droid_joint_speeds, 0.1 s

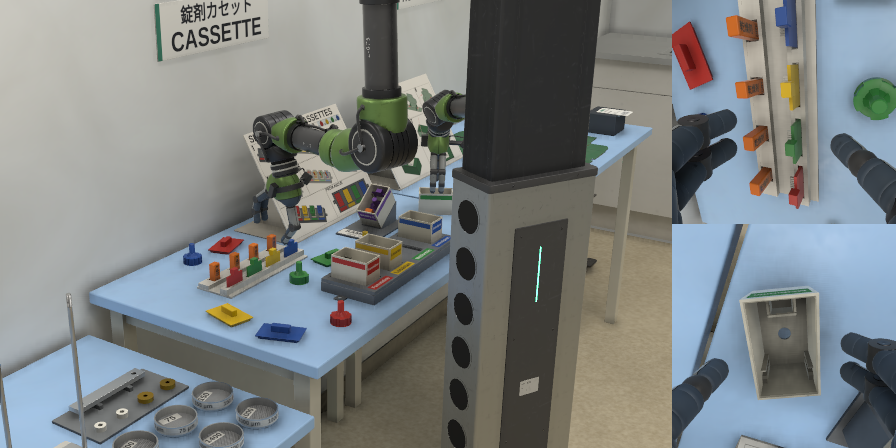R joints 4 17 61 -25 -43 -140, 609 -293 85, 0 1 -100, -85 52 1, 81, tips 0 -50 145, 12 49 147, -12 49 147. L joints 13 -12 101 3 -106 5, 399 288 123, 38 9 -92, -87 -30 -39, 68, tips 0 43 145, 12 -42 147, -12 -42 147. Torso joints 829. Base. Camera -1414 1069 860, 83 -43 -35, -46 -89 0

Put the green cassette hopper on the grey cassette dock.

[0.00, 0.00, 0.00, 0.00, 0.00, 0.00, 0.35, 0.000, 0.000, 0.000, 0.000, 0.000, 0.000, 0.000, 0.000, 0.000, 0.01, 0.35, -0.39, -0.71, 0.08, -1.20, 0.46, 0.000, 0.000, 0.000, 0.000, 0.000, 0.000, 0.000, 0.000, 0.000, 0.000, 0.000, 0.000, 0.00]
